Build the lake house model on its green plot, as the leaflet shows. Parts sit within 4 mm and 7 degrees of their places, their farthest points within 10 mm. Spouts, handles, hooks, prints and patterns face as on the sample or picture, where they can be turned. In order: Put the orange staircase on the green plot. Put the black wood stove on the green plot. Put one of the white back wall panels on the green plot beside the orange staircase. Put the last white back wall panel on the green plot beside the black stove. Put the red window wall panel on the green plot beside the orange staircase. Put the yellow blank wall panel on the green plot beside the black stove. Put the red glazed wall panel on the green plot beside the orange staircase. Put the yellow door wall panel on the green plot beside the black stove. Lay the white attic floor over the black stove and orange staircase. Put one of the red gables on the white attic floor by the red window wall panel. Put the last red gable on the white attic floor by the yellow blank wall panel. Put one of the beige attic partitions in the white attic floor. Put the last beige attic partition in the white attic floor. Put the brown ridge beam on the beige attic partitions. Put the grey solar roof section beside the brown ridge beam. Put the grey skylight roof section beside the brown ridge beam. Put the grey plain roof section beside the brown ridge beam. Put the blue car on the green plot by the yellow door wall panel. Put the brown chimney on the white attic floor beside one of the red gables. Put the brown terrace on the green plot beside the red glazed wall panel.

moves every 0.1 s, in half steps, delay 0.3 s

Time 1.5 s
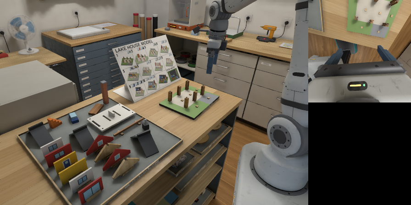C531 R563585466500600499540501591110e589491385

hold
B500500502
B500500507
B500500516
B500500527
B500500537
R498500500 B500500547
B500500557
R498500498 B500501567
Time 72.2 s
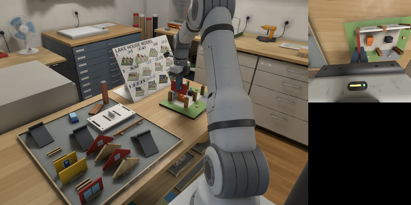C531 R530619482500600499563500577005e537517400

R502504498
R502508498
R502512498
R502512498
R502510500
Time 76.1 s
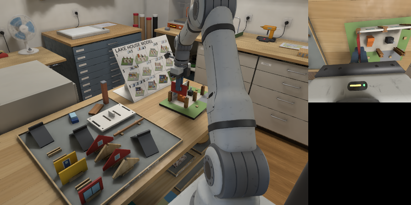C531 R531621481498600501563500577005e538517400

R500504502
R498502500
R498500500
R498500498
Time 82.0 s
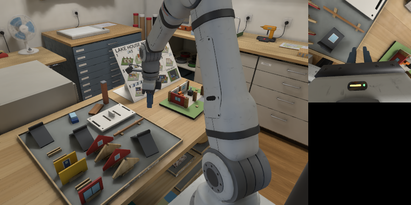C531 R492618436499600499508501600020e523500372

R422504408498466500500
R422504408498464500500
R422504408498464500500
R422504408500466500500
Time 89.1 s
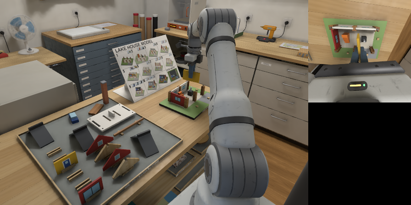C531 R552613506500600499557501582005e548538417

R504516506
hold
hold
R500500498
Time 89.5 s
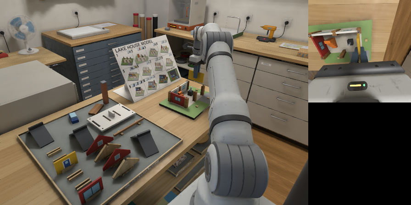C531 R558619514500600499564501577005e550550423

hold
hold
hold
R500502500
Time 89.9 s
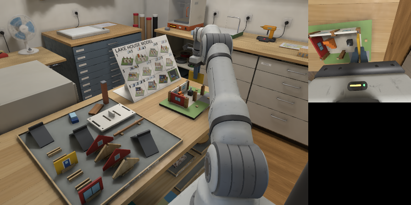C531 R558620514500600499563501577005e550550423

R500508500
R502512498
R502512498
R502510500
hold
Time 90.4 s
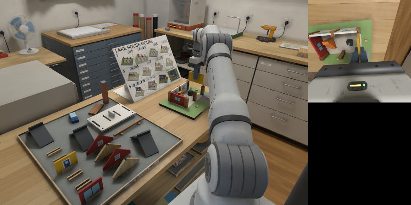C531 R558621514500600499563501577005e550550423

R500504502
R498502500
hold
R498502498502500500500
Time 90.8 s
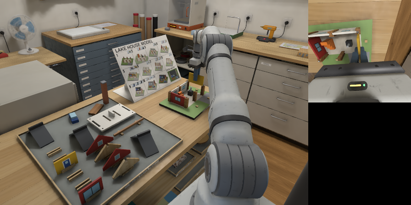C531 R558622514500600499563501577005e550551423

R500500496
R502500498
R504500500
hold
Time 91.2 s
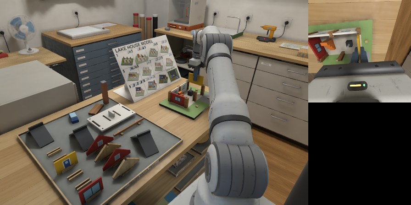C531 R558623514500600500563500577005e550549423

R502502500
R500504500
R500508500
R500510500
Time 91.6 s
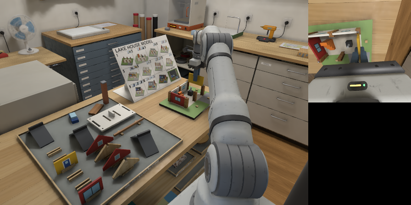C531 R558623514500600500564500577005e550550423

R500510500
R500510500
R500512500
R500512500
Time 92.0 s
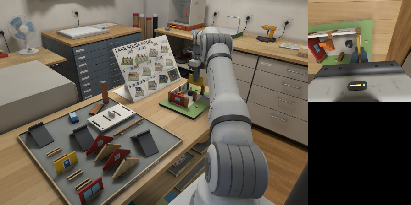C531 R558625514500600500563500577005e550550423

R500512500
R500510500
R500510498
R500510498
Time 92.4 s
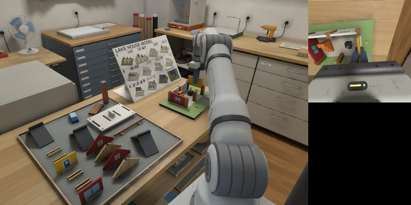C531 R558627514500600500563500577005e550551424

R500510500
R502512500
R502512500
R500510500
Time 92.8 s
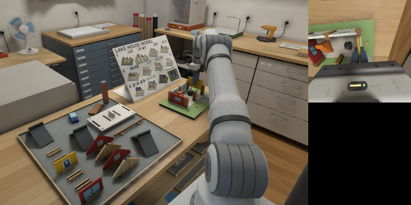C531 R558629514500600500563500577005e550551424

R500510500
R500512500
R500512500
R500512498
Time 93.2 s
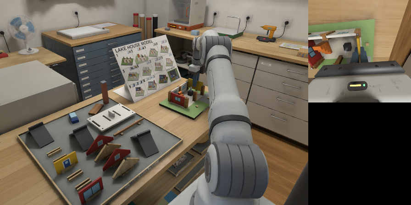C531 R558632514500600500563500577005e550552424

R500510500
R500510500
R502512500
R500510498
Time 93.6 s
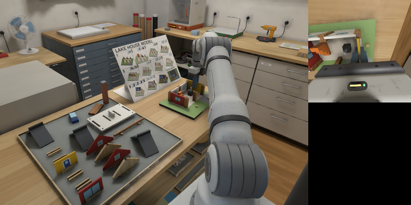C531 R558634514500600500563500577005e550553424

R500508500
R500506500
hold
hold
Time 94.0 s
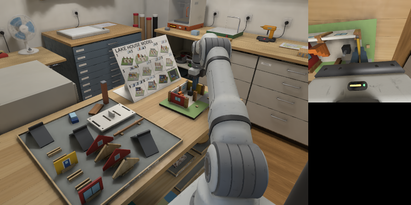C531 R558636514500600500563500577005e550554425

R502502500
R500498500500500500512
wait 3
R500500500
hold
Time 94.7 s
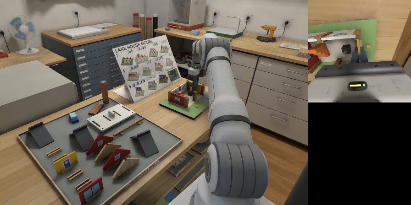C531 R558636514500600500563500577013e550554425

hold
R500478500
R500456498
R493432488500504500500
R483428471500508500500
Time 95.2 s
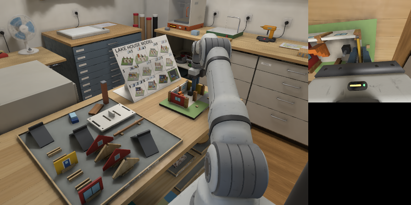C531 R558635514500600499563500577017e550554425

R465442444500516500500
R448466418500524500500
R436486403500528500500
R435492399500528500503
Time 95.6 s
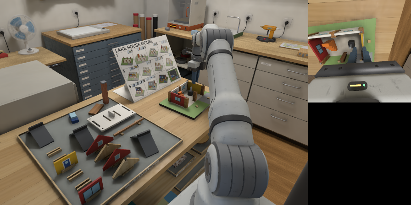C531 R554622509500600500568500573017e548541419

R437496399498528500500
R437496399498528502500
R435498399498530502500
R437498399498530500500
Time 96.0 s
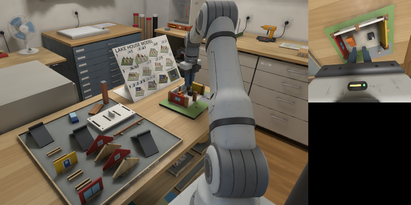C531 R541620489500600500581500559020e542521405

R436496401500528500500
R436496401500528500500
R437496399498528502500
R437496399498528502500
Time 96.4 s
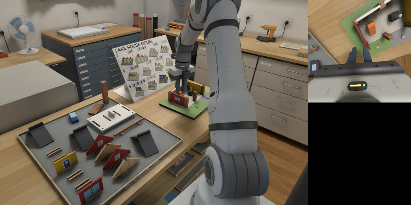C531 R528619468500600500591500541020e536509391

R434496401500528502500
R434496401500530500503
R437496399498530500500
R437496399498528500500
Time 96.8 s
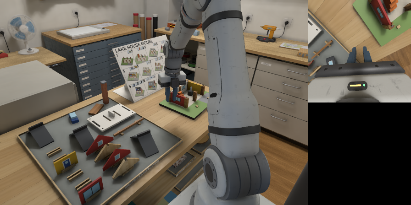C531 R515619448500600501598500522020e532501378

R436496401498528502500
R434496401500528502500
R436496401498530502500
R435496399498530500500
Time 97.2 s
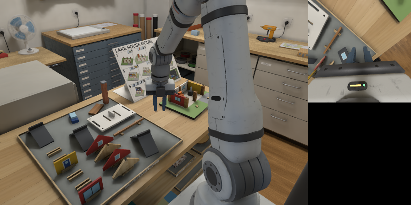C531 R502618427501600500600499501023e528496365

R435498399498528500500
R435498399500528502503
R437496399500528502500
R436494401498530502500
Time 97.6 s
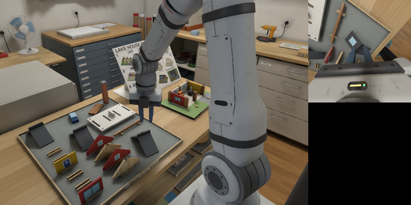C531 R491617410501600500599499483023e527493356

R434496401498530500500
R433498399498528500500
R433496399498528502500
R435496399498528502500
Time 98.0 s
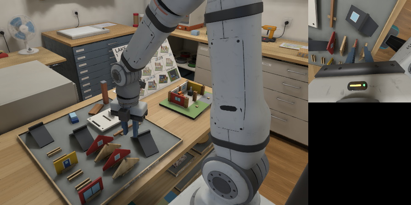C531 R477617387501600501592499461026e526491345

R434502401498528502500
R434512403498528502500
R440528413498526500500
R451544426498522500503
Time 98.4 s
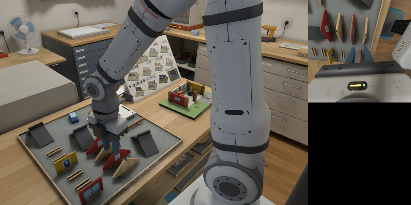C531 R464617366501600500583500444026e522491340

R468548452
R483540479498506502500
R494522496
hold
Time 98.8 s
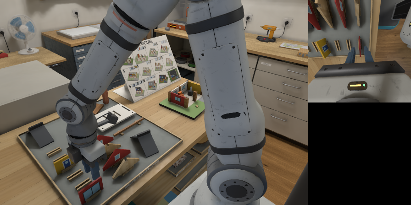C531 R455623352501600500573499432026e514493338

hold
hold
hold
hold
R498512500
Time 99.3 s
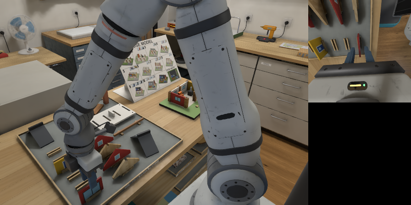C531 R454627351501600499573499431029e509495338

R498526500
R498542500
R498546502
R500540500
R502528500
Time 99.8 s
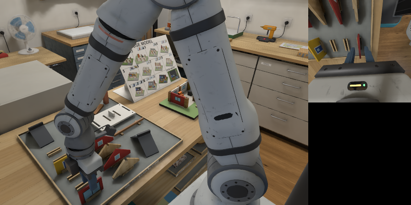C531 R453631351501600499573499431029e505497339

R502514500
hold
hold
R500498500500500500471
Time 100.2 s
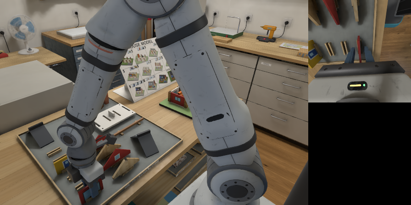C531 R453638351501600499573499431029e499499341

hold
hold
hold
hold
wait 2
